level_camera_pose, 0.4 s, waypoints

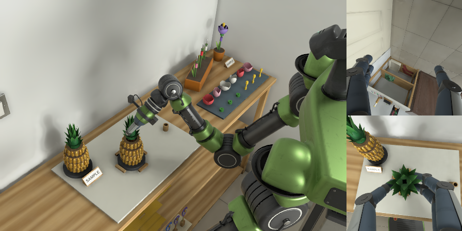R -86 961 996, -43 87 26, 47 -3 88, 32, tips 0 -25 145, 12 26 146, -12 22 147. L -328 1082 293, -45 88 -16, 82 33 -47, 126, tips 0 75 145, 12 -74 147, -12 -74 147. Camera 1953, 5 67 75, 100 -7 0
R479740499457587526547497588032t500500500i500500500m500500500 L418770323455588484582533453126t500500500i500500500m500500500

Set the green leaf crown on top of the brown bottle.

R478743499457587526547497588017t500508498i500495499m500492498
